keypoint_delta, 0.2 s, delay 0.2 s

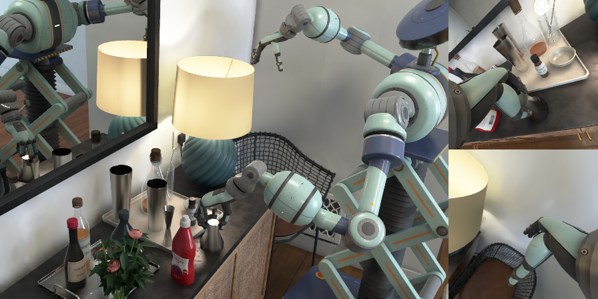R 197 466 1778, 0 100 0, -80 0 60, 96, tips 15 -12 123, 21 106 124, 4 106 125, -13 107 122. L 30 789 1180, 0 100 -2, 98 -1 -21, 29, tips 15 -23 124, 25 -66 125, 6 -68 125, -10 -41 57. Camera 862, 3 42 91, 100 -8 0

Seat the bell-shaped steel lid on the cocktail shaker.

L498476501484501503514501497t502475493i498513496m500512495r500500499
